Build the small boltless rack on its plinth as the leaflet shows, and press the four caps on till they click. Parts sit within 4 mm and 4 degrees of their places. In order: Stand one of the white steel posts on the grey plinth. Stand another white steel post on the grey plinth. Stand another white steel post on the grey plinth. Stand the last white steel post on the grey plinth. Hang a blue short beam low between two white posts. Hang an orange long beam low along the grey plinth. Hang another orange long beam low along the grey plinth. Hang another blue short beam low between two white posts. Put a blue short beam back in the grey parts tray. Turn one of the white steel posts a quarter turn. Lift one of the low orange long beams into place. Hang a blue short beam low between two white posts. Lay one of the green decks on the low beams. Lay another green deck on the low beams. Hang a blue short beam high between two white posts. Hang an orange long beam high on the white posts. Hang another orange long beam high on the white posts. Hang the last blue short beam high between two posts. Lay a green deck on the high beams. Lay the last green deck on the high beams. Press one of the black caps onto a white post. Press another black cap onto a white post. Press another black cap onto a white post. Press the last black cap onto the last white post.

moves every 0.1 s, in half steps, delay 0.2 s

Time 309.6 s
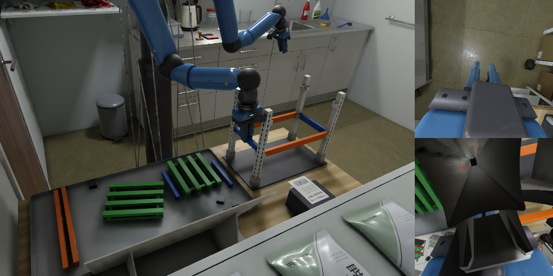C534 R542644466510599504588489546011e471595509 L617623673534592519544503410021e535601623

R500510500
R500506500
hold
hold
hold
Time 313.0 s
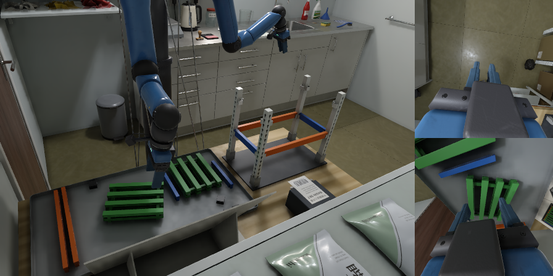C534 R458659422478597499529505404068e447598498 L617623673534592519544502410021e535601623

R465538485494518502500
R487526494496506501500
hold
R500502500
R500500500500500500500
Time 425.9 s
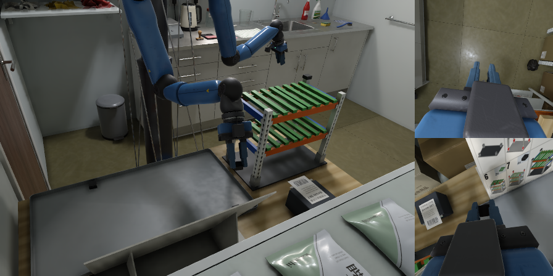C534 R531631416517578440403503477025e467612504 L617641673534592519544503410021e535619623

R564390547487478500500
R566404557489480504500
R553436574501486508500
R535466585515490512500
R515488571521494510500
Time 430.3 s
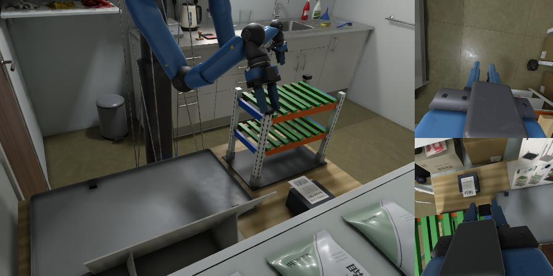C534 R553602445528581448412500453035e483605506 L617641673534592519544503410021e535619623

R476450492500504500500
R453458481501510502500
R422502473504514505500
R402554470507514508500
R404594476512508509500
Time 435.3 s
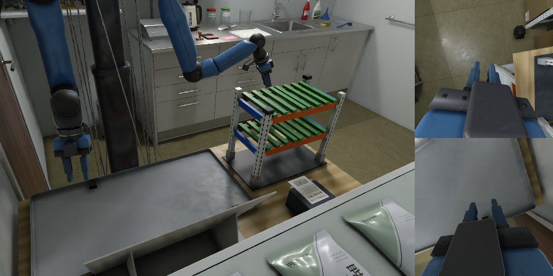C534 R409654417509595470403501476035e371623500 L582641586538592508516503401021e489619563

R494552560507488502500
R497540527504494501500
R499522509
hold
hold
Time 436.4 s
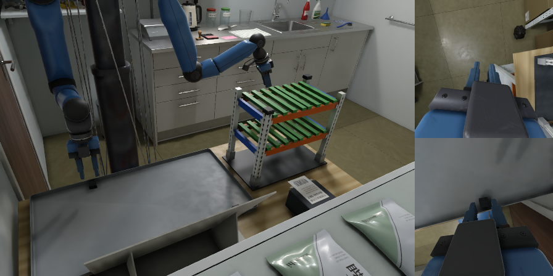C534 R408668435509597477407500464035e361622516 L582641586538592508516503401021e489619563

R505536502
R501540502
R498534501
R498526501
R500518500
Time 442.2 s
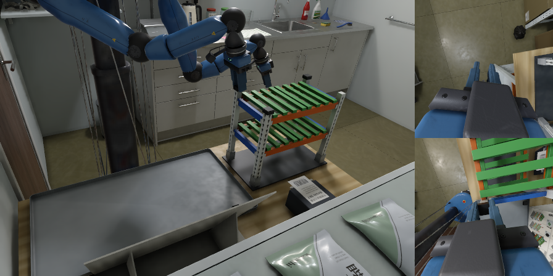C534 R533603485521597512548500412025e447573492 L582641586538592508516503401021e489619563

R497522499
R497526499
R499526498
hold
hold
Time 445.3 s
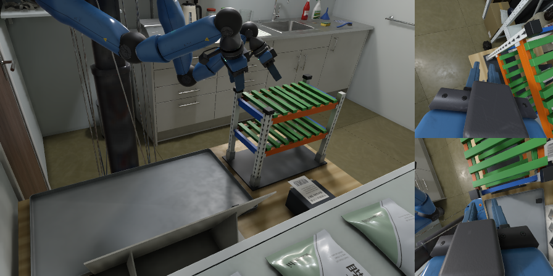C534 R527596469524587543536533413035e443570474 L581610537566574485496484401021e483621553

R424558419515524499500 L487444371491522482500
R419568425499524498500 L485454367496526484500
R415574431485522499500 L485462365499526485500
R408574436473522501500 L483470366502526487500
R403574440467522502500 L481476366506528487500
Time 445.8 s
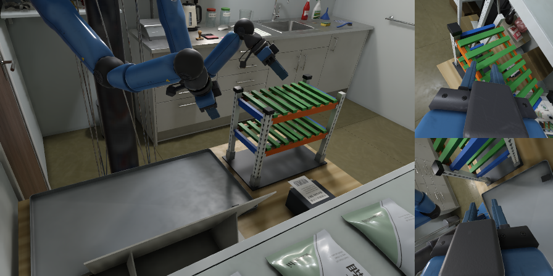C534 R506612448535583544517541410035e424590466 L577596500572561467473481406034e486619544

R400572441463522503500 L478480365508528486500
R398570442460522506500 L478484363510526488500
R394568443458524507500 L473490363513526489500
R397562446460522506500 L469500364515528488500
R409552455463518505500 L465510368519528489500
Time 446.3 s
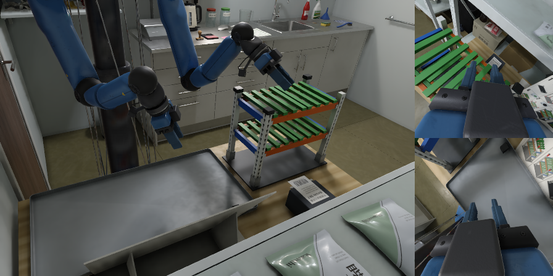C534 R478632432537593505495508400035e401611477 L571592463569557455449493414034e490615530

R427538463470516505500 L458522373524530491500
R449526476479510506500 L452534379525530493500
R471514485487506505500 L448556391524530496500
R489506493 L443578404523530500500
L442596423522528507500
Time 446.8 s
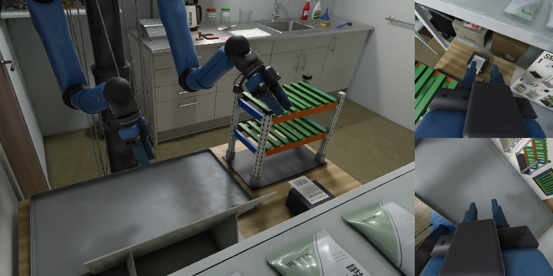C534 R460641423533592479483484403035e388618487 L558599429560562449428515432034e488609515

L445612441517524513500
L449624459513520517500
L452630473509518518500
L458634484505516519500
L461636491503514520500
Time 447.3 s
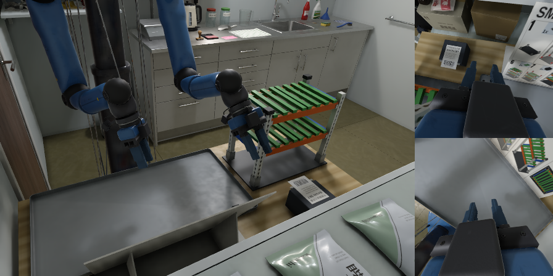C534 R460641423532592478483483403035e388618487 L543630414542575448414515452034e484609513

L466630495501510521500
L473616501500506517500
L483592506500504511500
L490566508498502507500
L498538505
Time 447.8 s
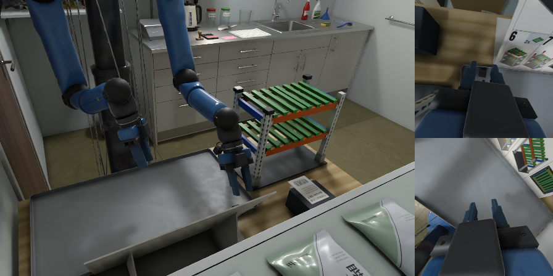C534 R460641423532592478483483403035e388618487 L535662412525581447409502460034e484610515

L499516503
L501502502
hold
hold
hold
hold
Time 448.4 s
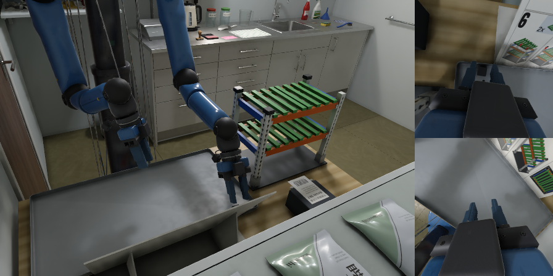C534 R460641423532592478483483403035e388618487 L534667413524581446409500460034e484610515

hold
L499510498501502502500
L499524496
L499538498
L498548501
L500538500
L500520500
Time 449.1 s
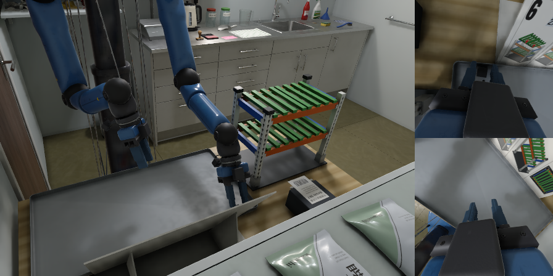C534 R460641423532592478483483403035e388618487 L534673412523581446408499460034e485609514

L501510502
L499508503500500500465
hold
hold
hold
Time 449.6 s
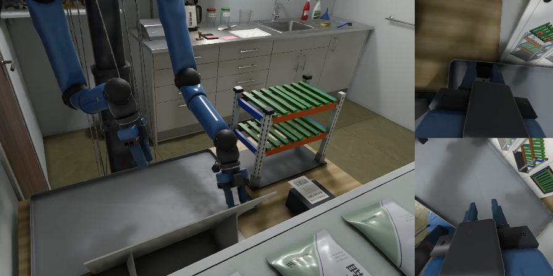C534 R460641423532592478483483403035e388618487 L534678412523581446408500460034e486608512

hold
hold
L500498500
L500482500
L500460500
L502436499
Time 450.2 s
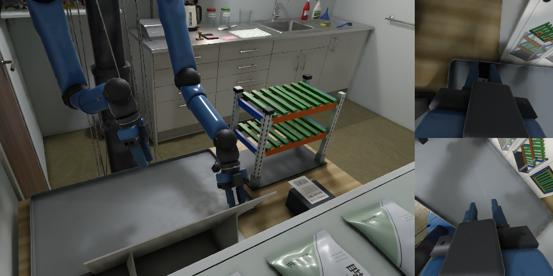C534 R460641423532592478483483403035e388618487 L534677412523581446408499461025e485609513

L508420499502496499500
L536412504510482503500
L567414508517466505500
L594418512519450506500
L606424521520442503500
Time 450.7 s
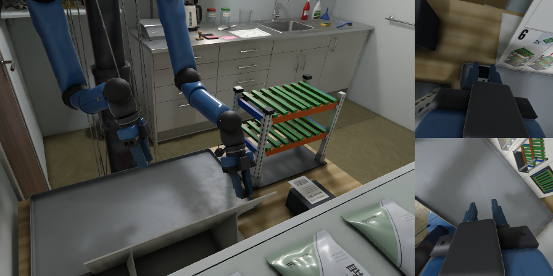C534 R460641423532592478483483403035e388618487 L542656413528584454414501449025e487606510

L609426530517438500500
L607426537513436500500
L605426549508436497500
L600428557502438495500
L594430566498440494500
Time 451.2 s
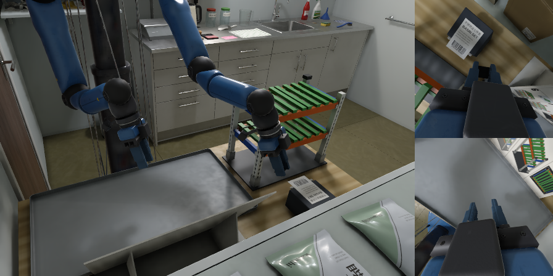C534 R460641423532592478483483403035e388618487 L571636422544589487456509411025e502588496

L590430571495444493500
L586432577495450491500
L581434583497456491500
L578436586498462490500
L575438590498468490500
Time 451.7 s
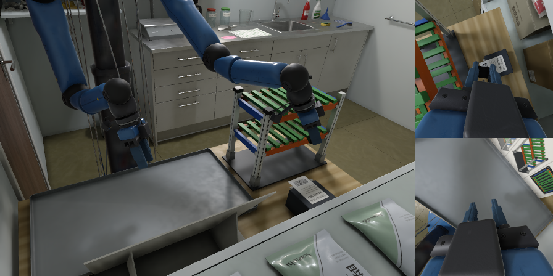C534 R460641423532592478483483403035e388618487 L595617442551586508506506400025e514578497

L570440594498472490500
L569442596498472490500
L568450599499474492500
L564458600500476494500
L553472591499478496500
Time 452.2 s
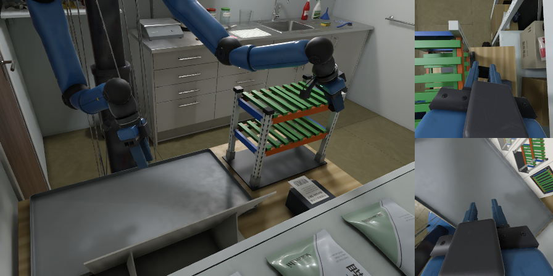C534 R460641423532592478483483403035e388618487 L615602467554582521533502406025e524574505

L542482580499480498500
L528492560499486498500
L518496538498492501500
L509500518500496500500
hold
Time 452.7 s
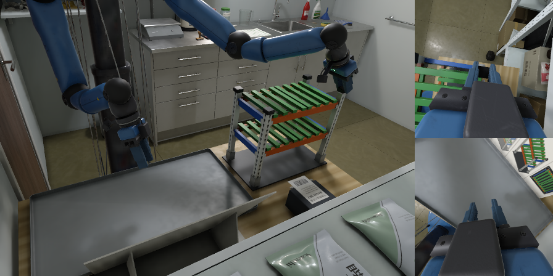C534 R460641423532592478483483403035e388618487 L626597486552581528547500412025e531572511

hold
hold
hold
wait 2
L501498502499502498500
L503498501501504496500
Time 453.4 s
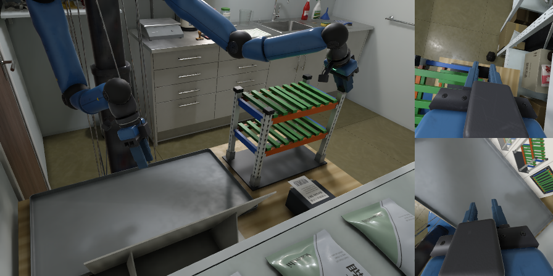C534 R460641423532592478483483403035e388618487 L626597487551581529548501412025e532572512

L503502501
L501508502
L501510502
L500510500
L500510500
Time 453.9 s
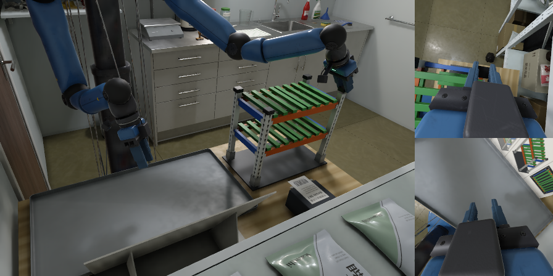C534 R460641423532592478483483403035e388618487 L627598487553580528547500412025e531574513

L498514501
L498516501
L500516500
L500516500
L498522501
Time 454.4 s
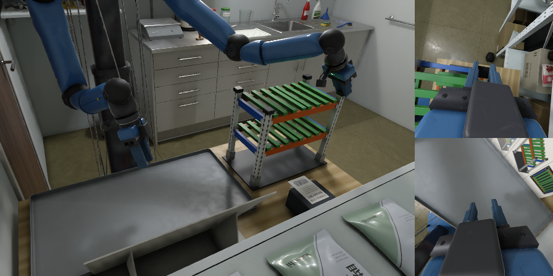C534 R460641423532592478483483403035e388618487 L627602487553580528547500412025e530575513

L500526500
hold
L503526501
hold
L503518501
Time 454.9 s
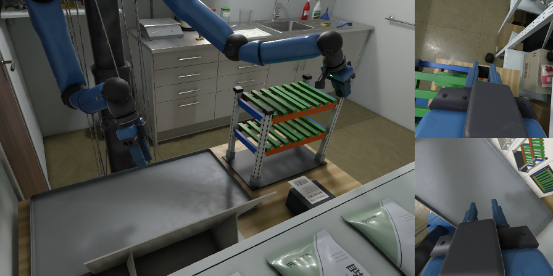C534 R459641423533592478483483403035e388618487 L627602487555579528547499412025e530575513

L503510501
L503504501
L503502501
L501500502
hold
hold
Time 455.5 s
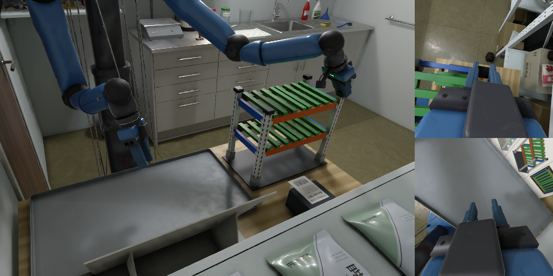C534 R460641423532592478483483403035e388618487 L627602487553580528547500412025e530575513

hold
L501500502500500500510
hold
hold
hold
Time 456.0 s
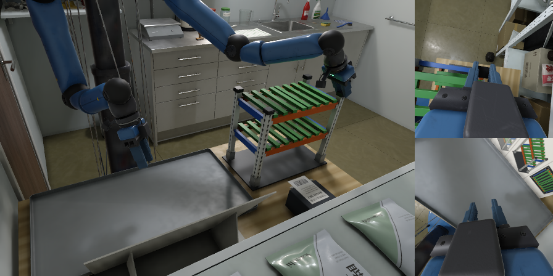C534 R460641423532592478483483403035e388618487 L627602487553580527547499412025e530575513

hold
hold
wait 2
L500496500
L500480500
L498460501
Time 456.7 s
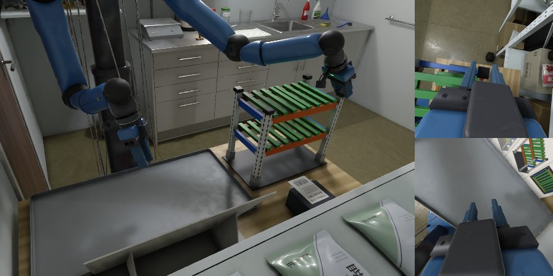C534 R460641423532592478483483403035e388618487 L627602487553580528547500412035e530575513

L491440505502500499500
L483432511504500499500
L466436519502500495500
L452448526502502493500
L443456531503502490500
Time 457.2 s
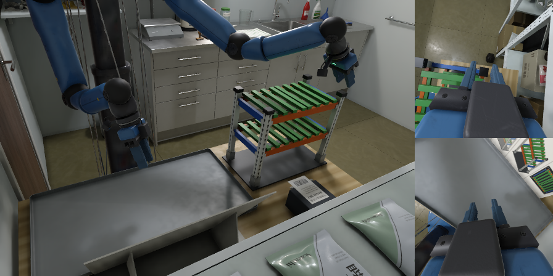C534 R460641423532592478483483403035e388618487 L624589489554579529546500411035e530575513

L441458532502502489500
L437458532502504487500
L435458532501506485500
L434456535501506485500
L438458533499504485500
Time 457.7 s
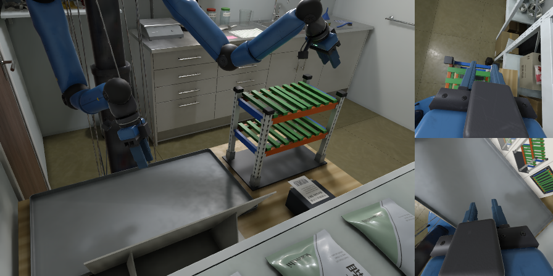C534 R460641423532592478483483403035e388618487 L608577497564572527543496410035e521589516

L449466525498504488500
L466478517499504492500
L484490508
hold
hold
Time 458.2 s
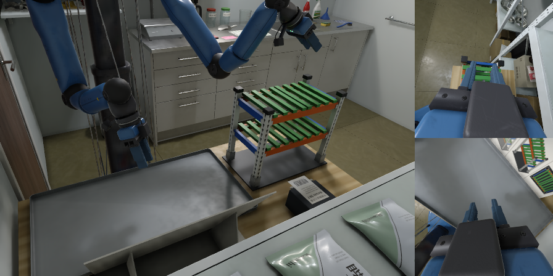C534 R460641423532592478483483403035e388618487 L595568504572565523538490408035e516595518

hold
hold
hold
hold
hold
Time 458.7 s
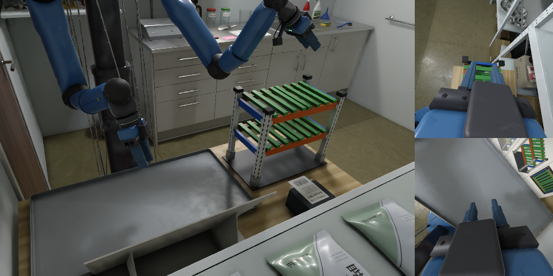C534 R460641423532592478483483403035e388618487 L595568504572565523538490408035e516595518

hold
hold
hold
hold
hold
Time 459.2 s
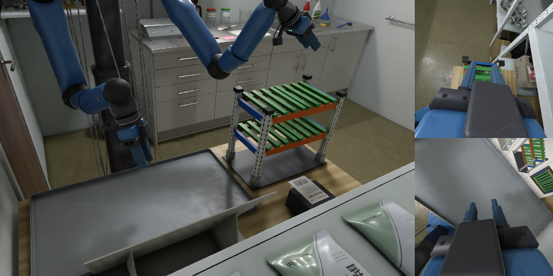C534 R460641423532592478483483403035e388618487 L595568504572565523538490408035e516595518

hold
hold
hold
hold
hold
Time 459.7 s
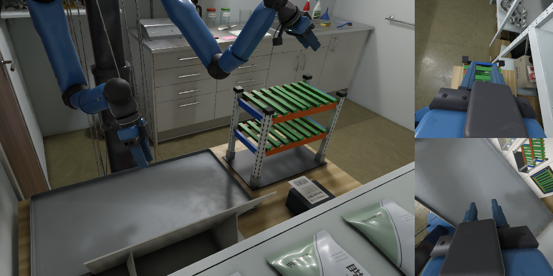C534 R460641423532592478483483403035e388618487 L595568504572565523538490408035e516595518

done
